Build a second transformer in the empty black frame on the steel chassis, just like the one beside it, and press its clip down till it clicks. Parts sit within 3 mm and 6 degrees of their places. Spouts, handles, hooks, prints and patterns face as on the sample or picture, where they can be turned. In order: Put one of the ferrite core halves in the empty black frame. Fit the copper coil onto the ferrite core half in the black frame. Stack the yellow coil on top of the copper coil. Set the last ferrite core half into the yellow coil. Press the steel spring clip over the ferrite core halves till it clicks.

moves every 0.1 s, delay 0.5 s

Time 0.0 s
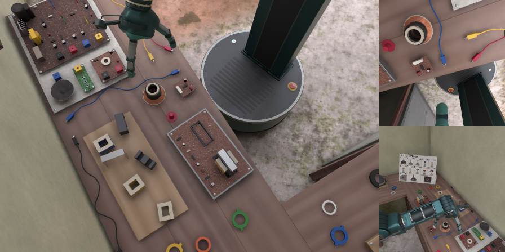C572 R469692372495600497531504595148t500416653i573542653m427542653e538641415

hold
R500494500499501502500t500506500i495497500m505497500
R500484499497501505500t500512500i490494500m510494500
R500474499495502508500t500511500i490494500m510494500
R501469499493504511500t500509500i491495500m509495500
R501467499491505513500t500506500i491495500m509495500
R500467499490505514500t500505500i491495500m509495500
R500467500490505515500t500505500i491495500m509495500
R500468500490505515500t500507500i491495500m509495500
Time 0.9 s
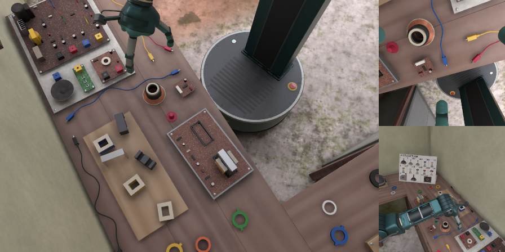C572 R468686371488599493533510594130t500427653i563537653m437537653e541642416

R500469499489504514500t500508500i490494500m510494500
R500469499489504514500t500508500i491495500m509495500
R500469499490504513500t500508500i496498500m504498500
R500471499491503511500t500508500i497498500m503499500
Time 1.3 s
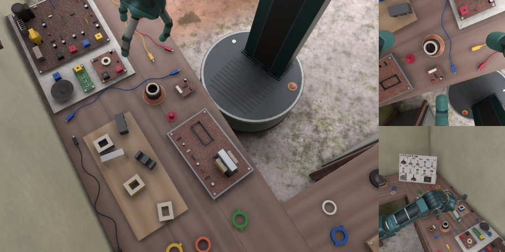C572 R468669371464591480535533588106t500435653i552530653m448530653e551645420

R500474499493502509500t500503500i499500500m501500500
R499478499494502507500t500505499i488493498m512493498
R499485499496501504500t500502500i499500500m501500500
Rt500506499i495497499m505497499
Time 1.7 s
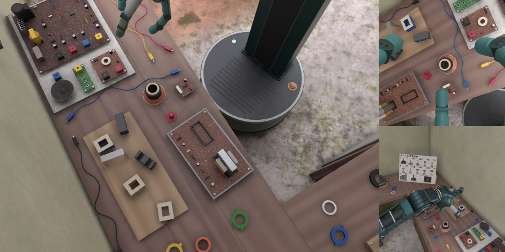C572 R467657370448580470532551580087t500444653i543525653m457525653e560646424

R500498500t500502500i505503500m495503500
Ri504502500
Rt500499500
B500500503
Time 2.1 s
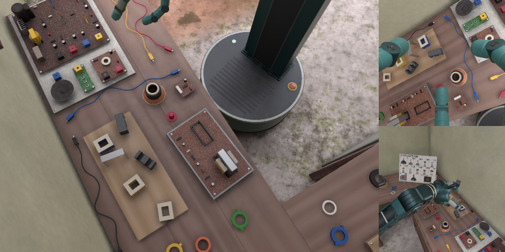C572 R467647370439571465528561574075t500450653i538522652m462522652e562646425

B500500509
B500500519
B500500529
R501500499 B500500539
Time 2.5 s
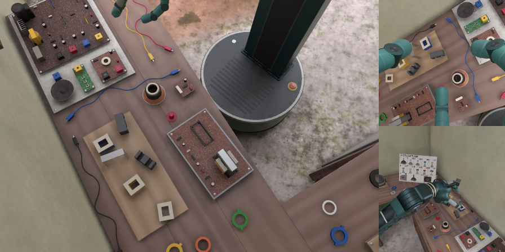C572 R467647370439571465528561574078t500452652i541524652m459524652e562646425

B500500547
R501500499 B500500554
B500500561
B500500567
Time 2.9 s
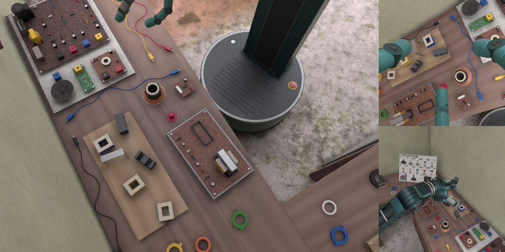C572 R471647364441571462525561575079t500452652i542524652m458524652e563646424

B500500572
B500500576
B500500580
R501500499 B500500581
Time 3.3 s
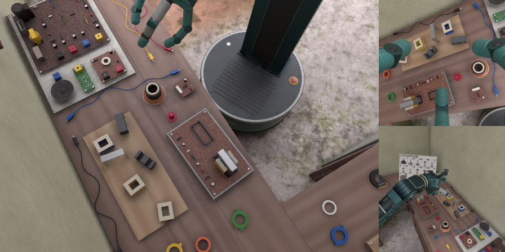C572 R484647347447571453512561578079t500452652i542524652m458524652e566646422

B500500582
R500500500 B500500582
B500500581
B500500578
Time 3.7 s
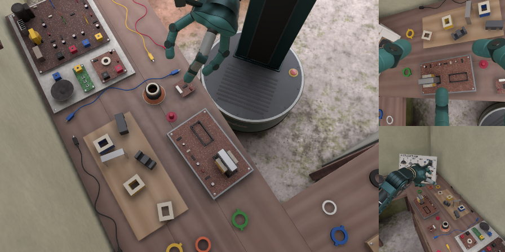C572 R508647328459571442495561579079t500452652i542524652m458524652e571646419

B500500573
B500500568
B500500563
B500500557
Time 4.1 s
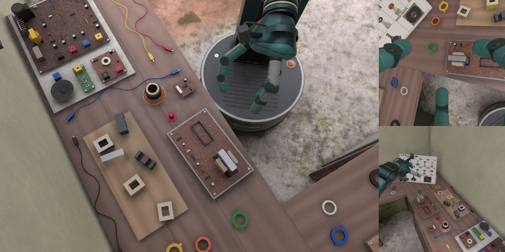C572 R538647314475571434475561575079t500452652i542524652m458524652e577646417

R499500500 B500500548
B500500540
B500500531
B500500522
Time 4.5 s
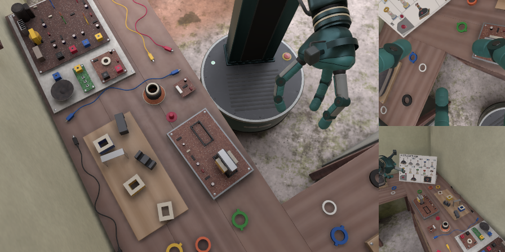C572 R566647308489571430460561568079t500452652i542524652m458524652e582646417

R499500500 B500500513
B501500503
R499500500 B505500490
B511500475
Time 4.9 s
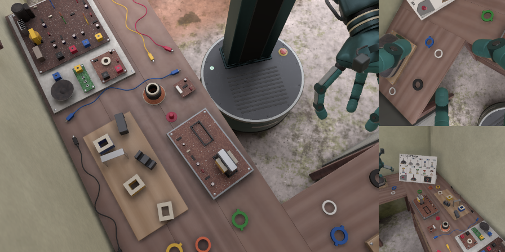C572 R582647307498571429452561563079t500452652i542524652m458524652e585646417

R499500499 B518499462
B524499450
R499502497 B529498441
B533498433
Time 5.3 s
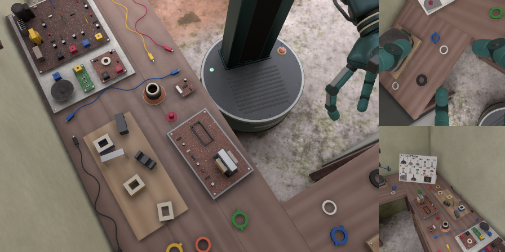C572 R584647307499571429451561562079t500452652i542524652m458524652e585646417

R499500499500501500500 B536498428
R499500500 B537498426
B537497424
B535497427
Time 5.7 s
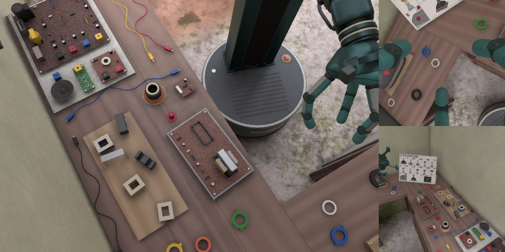C572 R567647298489571430460561568079t500452652i542524652m458524652e584646407

B533498433
B529498443
B524499451
B519499462
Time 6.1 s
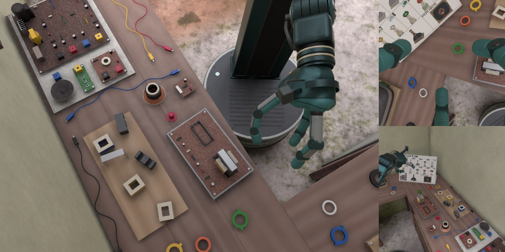C572 R538647289473571435477561576079t500452652i542524652m458524652e579646391

B513499474
R502499501 B506499488
R502499500500499500500
hold
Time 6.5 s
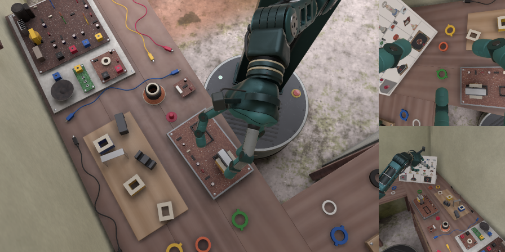C572 R514647286462571441491561579079t500452652i542524652m458524652e573646380

hold
hold
hold
hold
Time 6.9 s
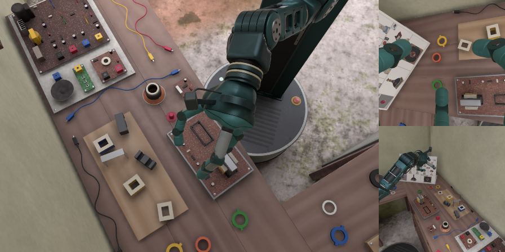C572 R508647286460571442494561579079t500452652i542524652m458524652e571646377

R500502500
R500507501e500507500
R500513501e500515500
R500519500e500520500
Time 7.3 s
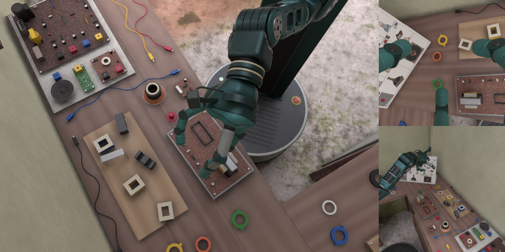C572 R508647286460571442494561579079t500452652i542524652m458524652e571646377

R500523499e501521501
R500526499e502521502
R500524500e501521501
R500521500e500521500
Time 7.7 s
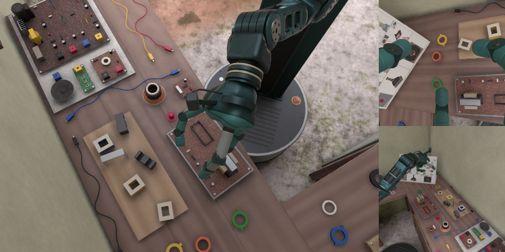C572 R508651287460571442494561579079t500452652i542524652m458524652e571649377

R500520500e500521500
R500520500e500521500
R500521500e500521500
R500521500e500521500
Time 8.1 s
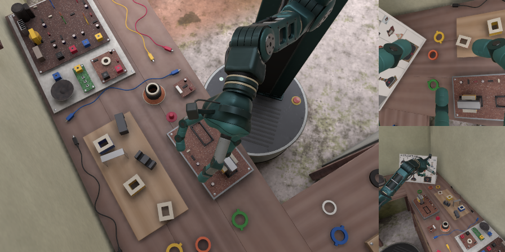C572 R508661286460571442494561579079t500452652i542524652m458524652e571658377

R500521500e500521500
R500520500e500521500
R500520500e500521500
R500520500e500521500
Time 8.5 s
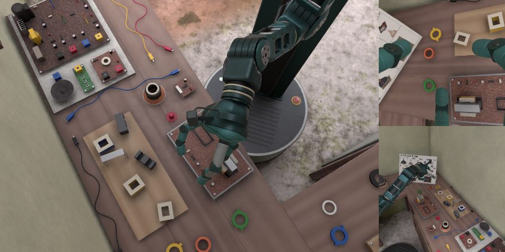C572 R508671286460571442494561579079t500452652i542524652m458524652e571667377

R500521500e500521500
R500521500e500521500
R500520500e500521500
R500516500e498521498
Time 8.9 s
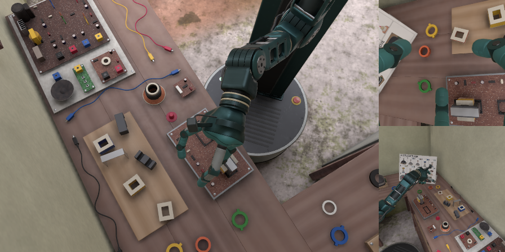C572 R508679286460571442494561579079t500452652i542524652m458524652e571676377

R500510500e498516498
Re499508499
hold
hold
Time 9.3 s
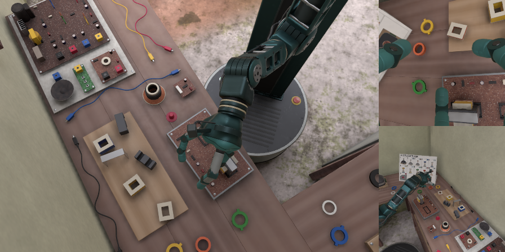C572 R508689286460571442494561579079t500452652i542524652m458524652e571685377

hold
hold
R496503502501497502500t500499500
R492506505503495505500
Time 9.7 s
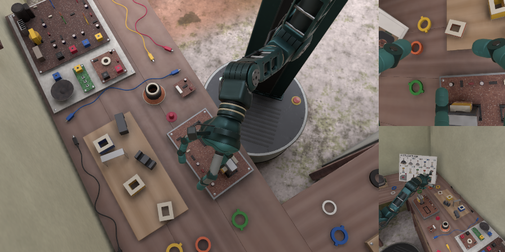C572 R508690286460571442494561579079t500452652i542524652m458524652e571690377

R488508508505492507500
R486509508506489509500
R486509508506488511500
R486509508506488512500
R487508508507487511500
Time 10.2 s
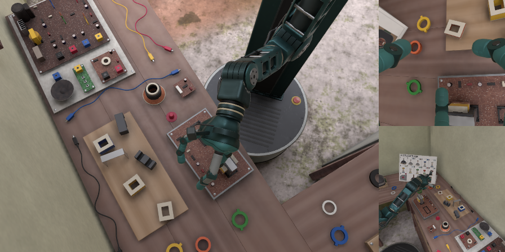C572 R506691287459571442489559580080t500451652i542524652m458524652e570690377

R487508508507487511500
R487508508507487512500
R488508507507488512500
R489508507507488512500
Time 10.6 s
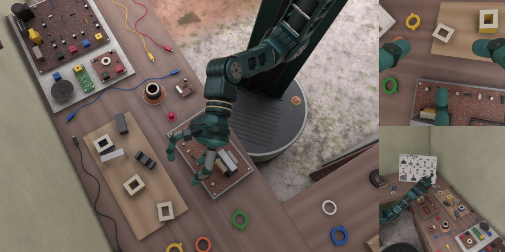C572 R500695291458569441467549581080t500451652i542524652m458524652e567689376

R489508506507487512500
R489508506507487512500
R489507506508488511500
R488508507508488511500
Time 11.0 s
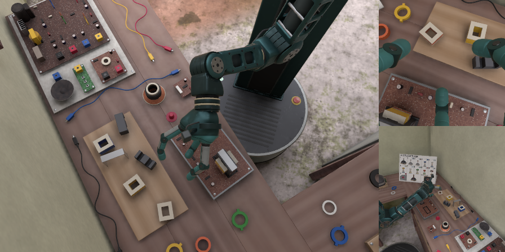C572 R495698294458568440444533576080t500451652i542524652m458524652e563689374

R488507507507488512500
R489508507507488512500
R489508507508488512500
R487508508508489512500
